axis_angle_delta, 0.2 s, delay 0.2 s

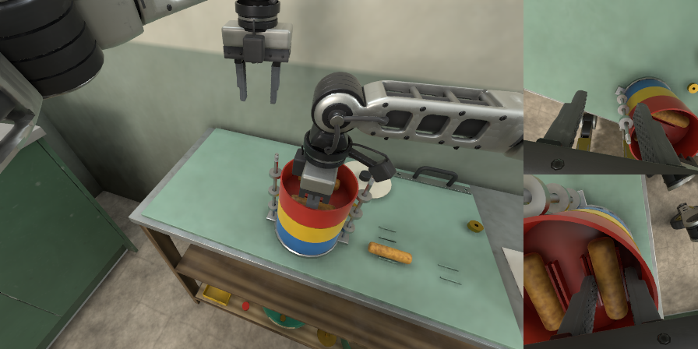R 388 -99 162, -1 -1 -100, -94 34 0, 31. L 553 6 299, 0 0 -100, -17 -98 0, 50. Base. Head 0 46. Camera 120 0 518, 69 0 -72, 0 -100 0

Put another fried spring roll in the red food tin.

right position: 0.0 -0.2 3.9; rotation: -0.01 0.00 1.00 0.7; gripper: 3.1
left position: 0.0 0.0 0.0
base: 0.0 0.0 0.0
